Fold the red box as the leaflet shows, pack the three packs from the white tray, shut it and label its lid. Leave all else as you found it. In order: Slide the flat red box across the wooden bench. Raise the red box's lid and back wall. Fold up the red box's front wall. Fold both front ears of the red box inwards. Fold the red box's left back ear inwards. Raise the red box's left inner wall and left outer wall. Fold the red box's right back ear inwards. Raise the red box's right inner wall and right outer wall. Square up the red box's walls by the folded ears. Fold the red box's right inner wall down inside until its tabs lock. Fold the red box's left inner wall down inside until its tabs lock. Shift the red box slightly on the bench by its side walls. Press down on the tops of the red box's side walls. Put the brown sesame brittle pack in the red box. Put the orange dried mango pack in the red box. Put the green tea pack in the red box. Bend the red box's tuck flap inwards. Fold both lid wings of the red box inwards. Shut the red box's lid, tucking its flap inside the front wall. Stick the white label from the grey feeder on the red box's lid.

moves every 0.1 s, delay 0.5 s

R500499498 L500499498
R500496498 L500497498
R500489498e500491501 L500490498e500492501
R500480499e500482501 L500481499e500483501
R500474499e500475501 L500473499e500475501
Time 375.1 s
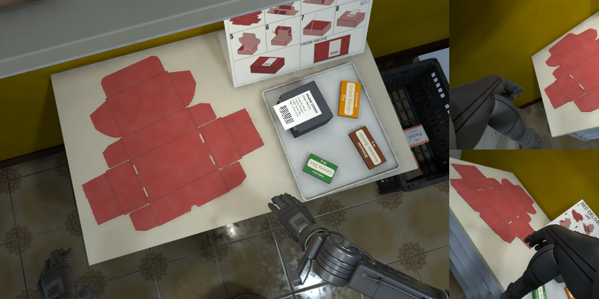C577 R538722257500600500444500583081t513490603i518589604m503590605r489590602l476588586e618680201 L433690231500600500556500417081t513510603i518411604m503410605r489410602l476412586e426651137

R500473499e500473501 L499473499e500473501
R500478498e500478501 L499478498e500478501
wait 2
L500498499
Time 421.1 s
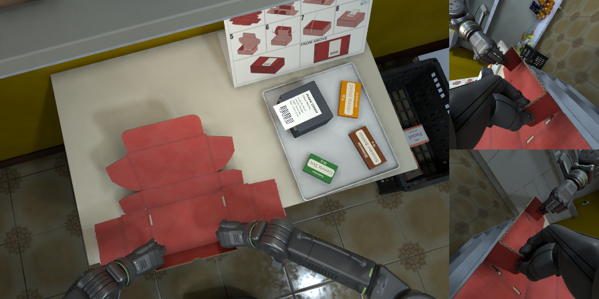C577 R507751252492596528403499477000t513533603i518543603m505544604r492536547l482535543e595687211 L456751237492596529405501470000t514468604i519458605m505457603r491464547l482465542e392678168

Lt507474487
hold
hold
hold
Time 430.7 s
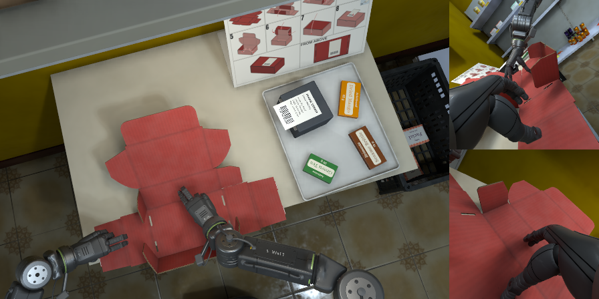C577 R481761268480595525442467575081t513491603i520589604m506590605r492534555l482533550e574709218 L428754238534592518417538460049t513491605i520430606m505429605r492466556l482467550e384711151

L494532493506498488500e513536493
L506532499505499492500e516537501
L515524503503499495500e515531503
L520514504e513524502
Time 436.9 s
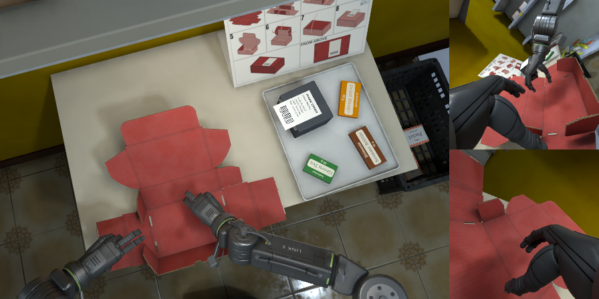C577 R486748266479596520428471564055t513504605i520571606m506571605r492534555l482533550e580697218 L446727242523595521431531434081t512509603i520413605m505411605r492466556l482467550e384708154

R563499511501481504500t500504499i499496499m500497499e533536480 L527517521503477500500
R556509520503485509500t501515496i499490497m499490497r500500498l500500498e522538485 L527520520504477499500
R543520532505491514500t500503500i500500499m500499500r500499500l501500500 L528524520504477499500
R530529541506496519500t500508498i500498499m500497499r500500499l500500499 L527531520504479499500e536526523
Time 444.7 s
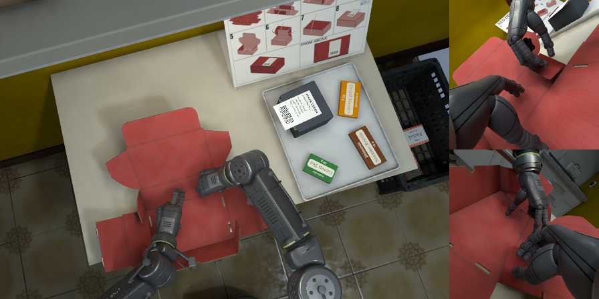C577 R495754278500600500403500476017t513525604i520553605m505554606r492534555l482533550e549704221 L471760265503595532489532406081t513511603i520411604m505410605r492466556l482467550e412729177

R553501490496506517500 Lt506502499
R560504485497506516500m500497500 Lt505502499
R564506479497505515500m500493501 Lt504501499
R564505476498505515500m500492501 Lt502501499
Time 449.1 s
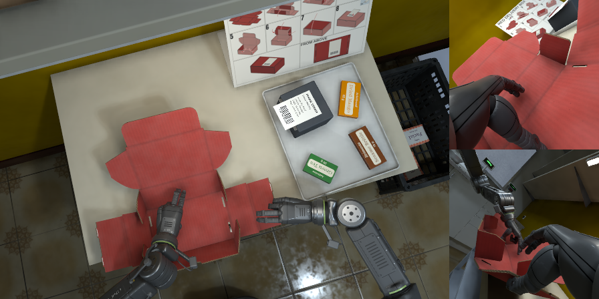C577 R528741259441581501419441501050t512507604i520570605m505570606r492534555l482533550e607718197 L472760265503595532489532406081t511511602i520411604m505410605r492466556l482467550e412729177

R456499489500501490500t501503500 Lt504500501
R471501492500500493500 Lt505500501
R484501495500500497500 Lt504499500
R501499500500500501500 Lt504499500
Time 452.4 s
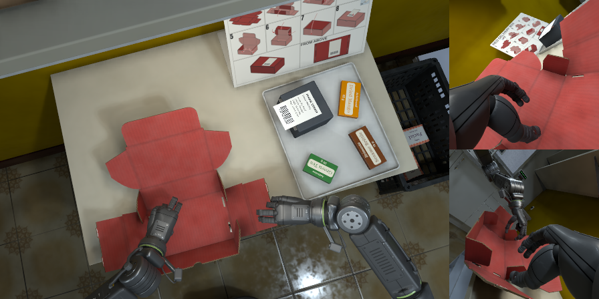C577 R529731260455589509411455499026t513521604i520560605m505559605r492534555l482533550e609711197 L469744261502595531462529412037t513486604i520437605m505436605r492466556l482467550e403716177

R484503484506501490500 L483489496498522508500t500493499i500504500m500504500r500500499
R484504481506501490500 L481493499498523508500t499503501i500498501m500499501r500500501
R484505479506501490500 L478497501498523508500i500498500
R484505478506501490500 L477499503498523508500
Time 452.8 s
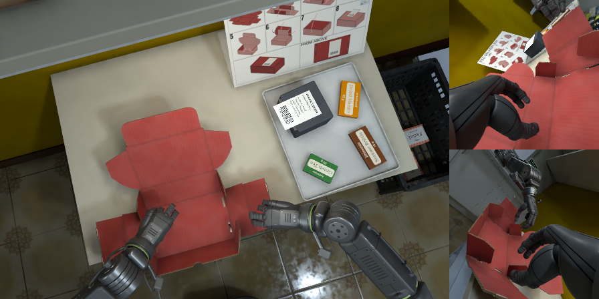C577 R525733259466593516406466497030t513518605i520560606m505560605r492534556l482533550e609708198 L466737257500596527438521424030t513482604i520440605m505439605r492466555l482467550e398707175

R484505478506501491500 L476501504498522508500
R485505478506501491500 L476501504498522508500
R486505480505501492500 L478502503498521508500
R488504483505501493500 L481501503498519507500
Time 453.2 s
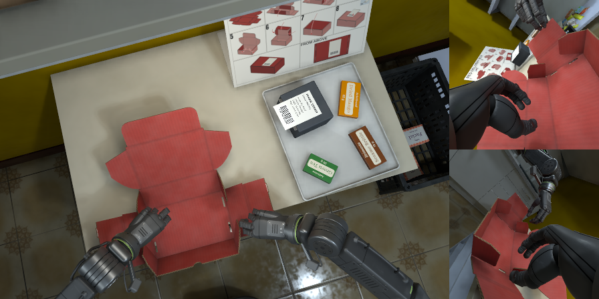C577 R521734254477594523403477497030t513518605i520560605m505560605r492534555l482533550e609707199 L460735257498597525420513442027t512480605i520441606m505441605r492466556l482467550e397704175

R492502488503501495500 L487500502
hold
L497500499500502501500
hold
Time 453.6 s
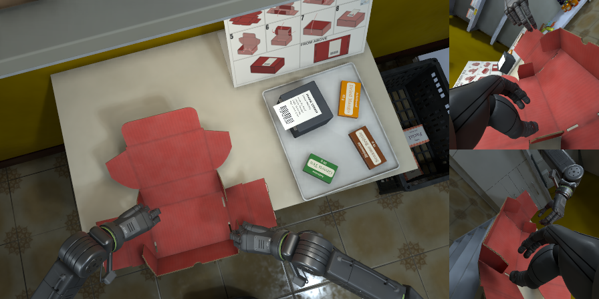C577 R517736248486595529401486497030t513518605i520560605m505560605r492534555l482533550e609706199 L453735258496597524408505461030t512482605i520439605m505440605r492466556l482467550e398703176

R500500499
hold
R500506500503500501500 L499506502
R499516501507500502500 L496517506499500500500
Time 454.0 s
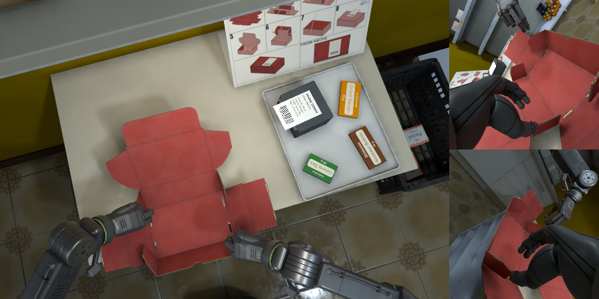C577 R514737245491594533400492497030t513518605i520560605m505560605r492534555l482533550e607705201 L449736259494597523404500474030t512482605i520439605m505440605r492466556l482467550e399703178

R498525503509500502500 L495527510
R497531507508500502500e500511497 L495534511e511513508
R497529510506500501500 L496534509e509510506
R497525511 L497529507e508509505
R498517508 L498520504e506508503
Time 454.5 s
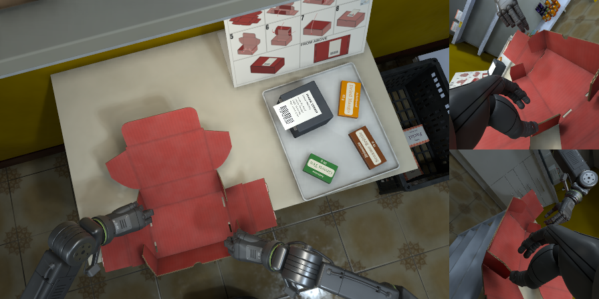C577 R514738245491594534400491497030t513518605i520560605m505560605r492534555l482533550e608706200 L448737259494597523403500474030t512482605i520439605m505440605r492466556l482467550e400703178

L499512501
R499503501
hold
hold
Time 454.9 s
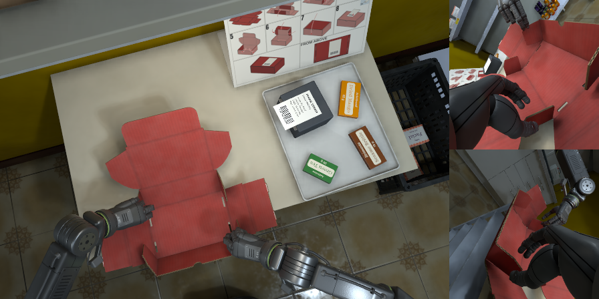C577 R513747248489590542401490496030t513518605i520560605m505560605r492534555l482533550e607709199 L447747263494597522403500474030t512482605i520439605m505440605r492466556l482467550e403707180

Rt500505500i500497500m500496500 Lt500494499i500503500m500504499
Rt500506500i500495500m500495500 Lt500493499i500504500m500505499
Rt500506500m500495500 Li500504500m500505500
Rt500505500i500495500m500495500 Lt500496500i500504500m500504500
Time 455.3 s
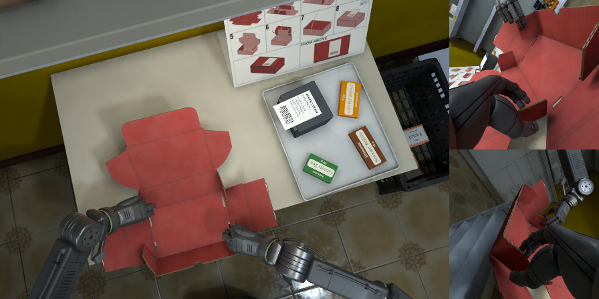C577 R513750249489590542401490496030t513518605i520560605m505560605r492534555l482533550e607711200 L446751264494597522403500474030t512482605i520439605m505440605r492466556l482467550e404708180

Rt500505500i500495500m500495500 Lt500497500i500504500m500504500
Rt500505500i500495500m500495500 Li500504500m500505500
Rt499505500i500495500m500495500 Lt500497500i500504500m500504500
Rt499505500i500495500m500495500 Lt500496500i500504500m500504500
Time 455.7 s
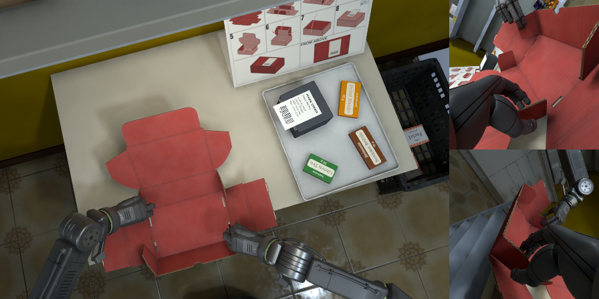C577 R513750249489590542401490496021t513523605i520556605m505556605r492534555l482533550e607711200 L446751264494597522403500474021t512476604i520443605m505444605r492466556l482467550e404708180

Rt500505500i500495500m500494500 Li500505500m500505500
Rt500505500i500495500m500494500 Lt500496500i500505500
Rt500506500i500494500m500495500 Lt500496500i500505500m500505500
Rt501508497i499496498m500496498 Lt500496500i500505500m500505500
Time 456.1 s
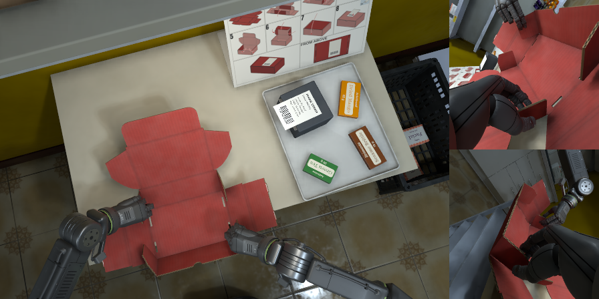C577 R513750249489590542401490496010t513528605i520551605m505550606r492534555l482533550e607711200 L446751264494597522403500474013t512474604i520447605m505449605r492466556l482467550e404708180

Rt503522490i497490495m499491494r500500498l500500498 Lt500499500i500505500m500502500
Rt505533480i496485491m498486490l501500498 Lt501492498i499503499m500504498r500500499
Rt505534479i496483491m498485490r500500497 Lt503479490i498508495m499509494r500500498l500500498
Ri497482491m498484490l501501498 Lt505467481i497513492m498515490r500500497l501500498
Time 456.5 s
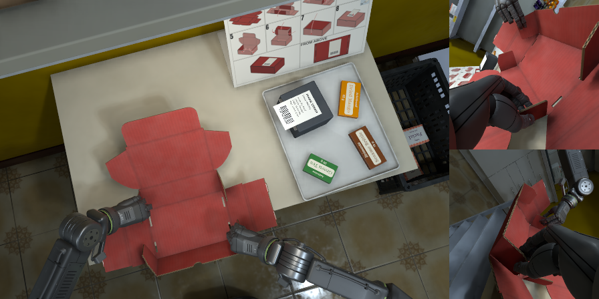C577 R513750249489590542401490496001t512532605i520546606m505545606r492534555l482533550e607711200 L446751264494597522403500474003t512469604i520453605m505454605r492466556l482467550e404708180

R500499500r500500498 Lt505467480i497515492m498516490
R498499502497499499500r500500498l500500498 L500499498503500501500t505469482m498517490r500500498l501499498
R496500504494497497500r500500498l500500498 L500499497506499502500i500517492r500500498
R491500508490494495500 L500501495512499503500t505470482m498517489r500500498l500500498
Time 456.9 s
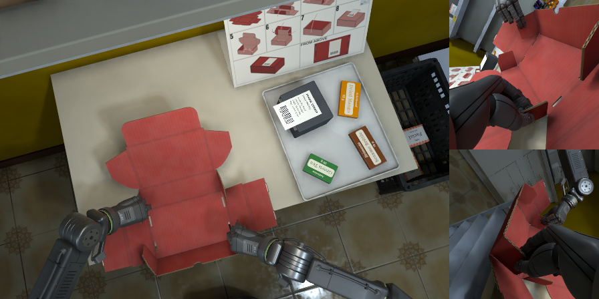C577 R513750249489590542401490496000t513535604i519545605m506544605r492534554l482533548e607711200 L446751264494597522403500474000t512468605i519456605m505455605r492466556l482467550e404708180

R486501513486492493500r500500498l500500498 L500502494517500504500r500500498l500500498
R480502517484491492500 L499503495521501505500
R477503519483492493500 L496504497523502506500i497516492r500500498l500500498
R477504520483496494500t504532480r500501498l500501499 L494506501524502506500
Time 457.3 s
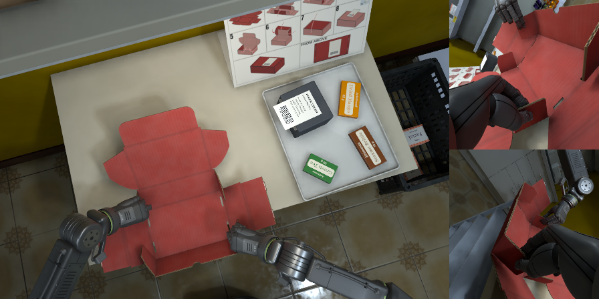C577 R513750250489591541401490496000t513535604i518546605m505544605r492534551l482533546e606711200 L447751264493597524403500474000t512465603i517456605m506456605r492466553l483467547e403709180

R479505520483500495500 L492507504524503505500t504470482r500499498l500499498
R481506521483503496500 L491508505523504505500
R482506520485505497500 L491508506522504505500
R485505516489505498500 L491509505521503505500
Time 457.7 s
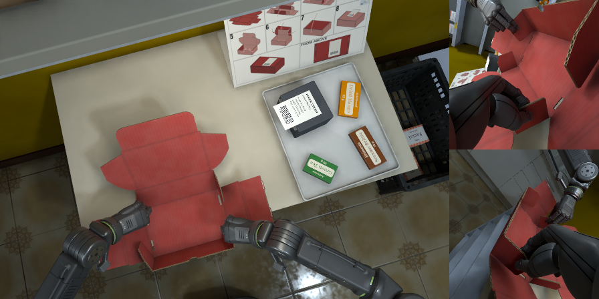C577 R508751254493596526401496488000t513535604i518545605m505544605r492534549l482533544e598710207 L446752263489590541404500474000t513465603i519456605m505456605r492466551l482467545e398710175

R488504511493504499500 L493509504520502505500r500499499l500499500
R493503506t505533480i498484492m498483490r500501499l500501499 L496508500518501504500
R496502503499502500500 L500507497515500503500
R499501501 L501506496511499502500
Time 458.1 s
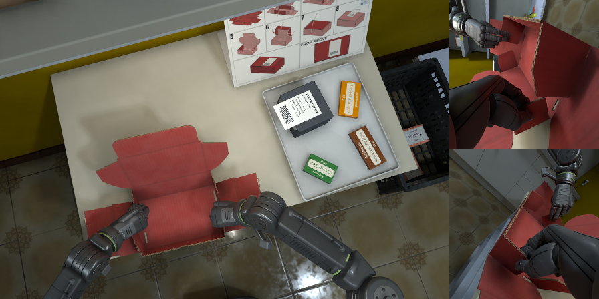C577 R501753261499600504401500489000t512535604i518544605m505544605r492534548l482534543e580711216 L443754265485574566403500477000t513465603i520456605m505456605r492466548l482466543e394715167

L501506496508499502500
L500506498507499502500
L500506499506500501500
L500504499504500501500
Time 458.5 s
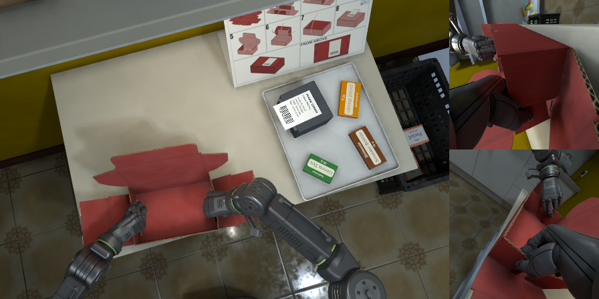C577 R498754264500600497400500492000t512535604i518544605m506544605r492535547l482535543e574711218 L441755267483558580402500479000t513465603i520456605m505456605r492465548l482465543e392719163

hold
R500500499
hold
hold
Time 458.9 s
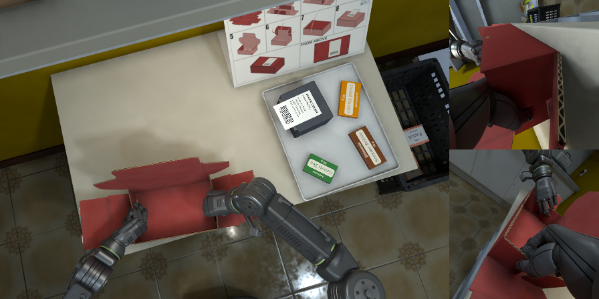C577 R498754264500600497400500493000t512535604i518544605m506544605r492535547l482535542e574711218 L442756266482550585402500479000t513465603i520456605m505456605r492465548l482465543e392723160

Rt503524488i498489495m498487493r500501500
Rt501507497i500497498m499496498r500501500
R500499500t500499500i500501500m500501500r500499500
Rt500499500i501502500r500499500
Rt500499500i500502500m500502500
Rt500499500i500502500m500502500
Rt500494499i500506500m500507499r500500501l500500501
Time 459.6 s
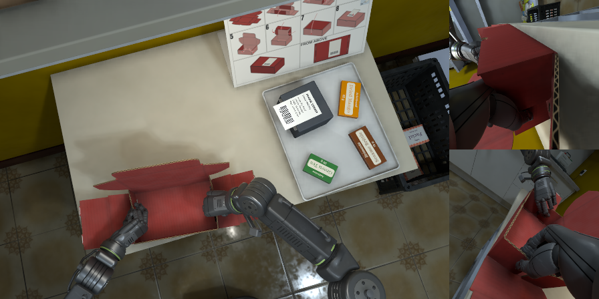C577 R498754264500600497400500493000t512535604i518544605m506544605r492536547l482535542e574711218 L442757266482550585402500479000t513465603i520456605m505456605r492465548l482465543e392723160

Rt501488500i501512501m500512500r500501504l500499503
Rt501487500i501513501m500513500r500499504l501498505 Lt503470482r499499499
Ri501509500l500499503
Rm499504500r500498503l501498503
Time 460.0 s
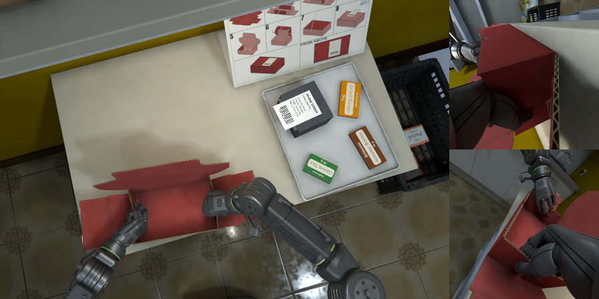C577 R498754264500600497400500493003t512532604i518547605m506547606r492535547l482535542e574711218 L442757266482550585402500479000t513465603i520456605m505456605r492465548l482465543e392723160

Rr500499503l500499502
Rl501499502
hold
Rr500500502l500500501
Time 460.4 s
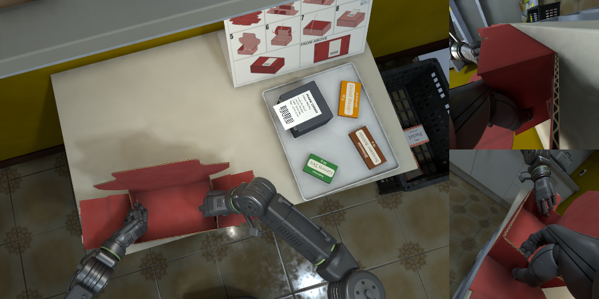C577 R498754264500600497400500493028t513519604i519560606m506560605r492534551l482534547e574711218 L442757266482550585402500479000t513465603i520456605m505456605r491464547l482465543e392723160

Rl500500501
R500499499
hold
R500498499
hold
R500494499 Lt502471483
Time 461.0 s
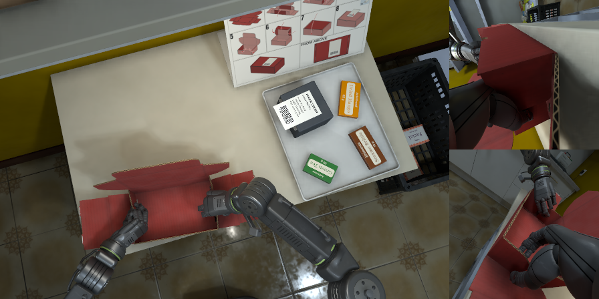C577 R498754264500600497400500493031t513518604i520561605m505561605r492533555l482532550e574711218 L442757266482550585402500479000t513465603i520456605m505456605r491464547l482465543e392723160

R500481500501500500500
R503466501502501500500e504482503
R515456501502504500500e516478500
R529455500502506500500e528478495
R544461499501509500500e538483489
R554469499500510502500e544487484
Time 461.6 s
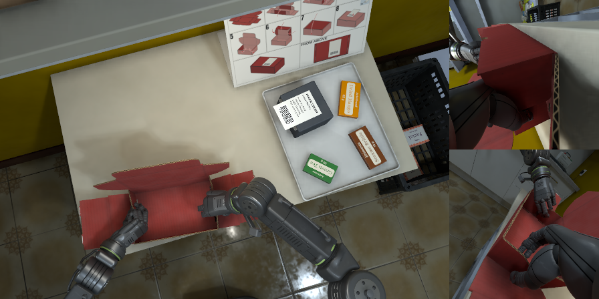C577 R498753264500600497400500493031t513518604i520561605m505561605r492533555l482532550e574710218 L442757266482550585402500479000t512465603i520456605m505456605r491464547l482465543e392723160

R559480503500512506500
R559489507501512510500
R555499512502513514500
R551505515503512517500
